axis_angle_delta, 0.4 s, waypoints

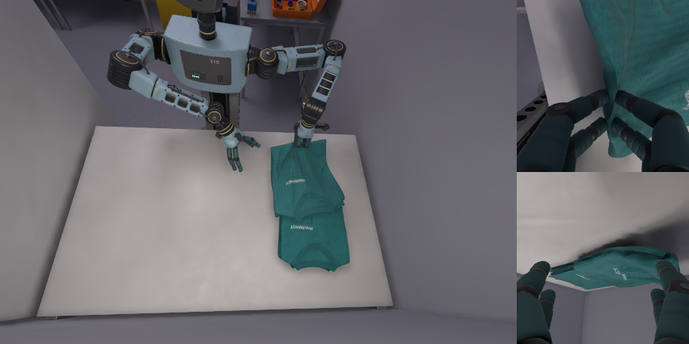R 408 209 167, 27 58 -77, -91 42 0, 112, tips 19 -66 131, 19 66 131, -19 66 131, -19 -66 131. L 284 429 147, 0 0 -100, 99 10 0, 2, tips 18 19 129, 19 0 130, -19 0 130, -19 16 130. Base. Camera 904 239 1056, -44 3 -90, -12 99 9

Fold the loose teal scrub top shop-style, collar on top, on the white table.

right position: 0.1 0.1 0.0; rotation: -0.36 0.91 -0.20 0.1; thumb: 0.0 0.1 0.0; index: 0.0 -0.1 0.0; middle: 0.0 0.0 0.0; ring: 0.0 0.0 0.0
left position: 0.1 0.0 0.0; rotation: -0.08 -0.40 -0.91 0.9; gripper: 0.0; thumb: 0.0 -2.5 -1.2; index: 0.0 3.5 -3.1; middle: 0.0 3.4 -3.0; ring: 0.0 -3.7 -2.4
base: -2.2 -1.1 0.0
